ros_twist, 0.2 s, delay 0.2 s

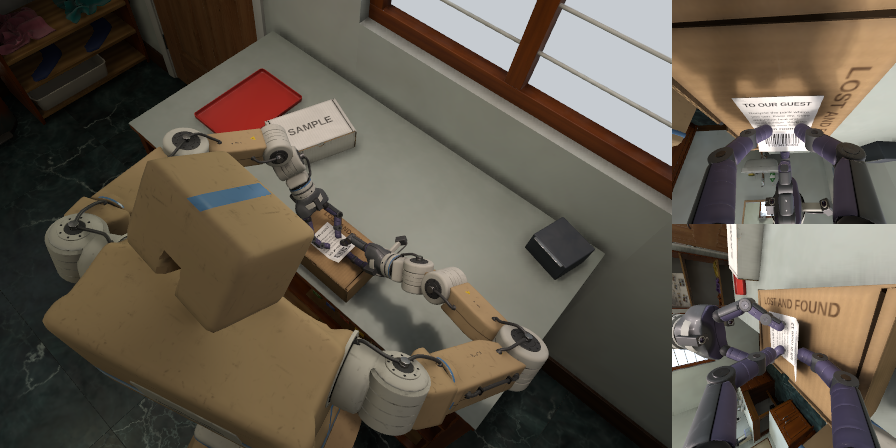R 401 -60 109, 27 80 -54, -18 -51 -84, 23, tips 0 -17 146, 0 23 149. L 420 -9 89, -19 -59 -78, 95 -32 1, 24, tips 0 20 145, 0 -21 147. Base. Camera -177 -262 1227, 48 20 -85, 42 -91 2

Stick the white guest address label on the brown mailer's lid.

right_twist: {linear: {x: -0.030, y: -0.080, z: 0.016}, angular: {x: 0.00, y: 0.00, z: 0.00}}
right_gripper: {position: 0.012}
right_thumb: {thumb_x: 0.000, thumb_y: 0.000, thumb_z: 0.000}
right_index: {index_x: 0.000, index_y: -0.012, index_z: -0.009}
left_twist: {linear: {x: 0.000, y: 0.000, z: 0.000}, angular: {x: 0.00, y: 0.00, z: 0.00}}
left_gripper: {position: 0.029}
left_thumb: {thumb_x: 0.000, thumb_y: 0.000, thumb_z: 0.000}
left_index: {index_x: 0.000, index_y: 0.000, index_z: 0.000}
cmd_vel: {linear: {x: 0.000, y: 0.000}, angular: {z: 0.00}}
